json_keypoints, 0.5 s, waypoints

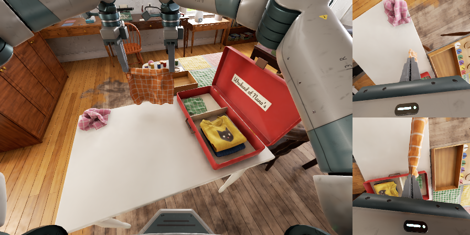R 697 21 288, 0 0 -100, 100 1 0, 2. L 697 229 288, 0 0 -100, 100 0 0, 2. Base. Head 0 48. Camera 136 1 585, 67 0 -75, 0 -100 0
{"right": {"points": [697.5, 20.5, 407.5, 686.5, 20.5, 287.5, 708.2, 20.6, 287.5]}, "left": {"points": [697.1, 228.9, 407.6, 708.1, 228.8, 287.6, 686.2, 228.7, 287.6]}, "base": [0.0, 0.0, 0.000], "head": [-0.001, 0.838]}

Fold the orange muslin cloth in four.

{"right": {"points": [695.7, 17.6, 391.7, 685.6, 17.6, 271.7, 705.6, 17.7, 271.7]}, "left": {"points": [694.7, 231.9, 391.5, 704.8, 231.9, 271.5, 684.8, 231.8, 271.5]}, "base": [-0.1, 0.0, -0.001]}
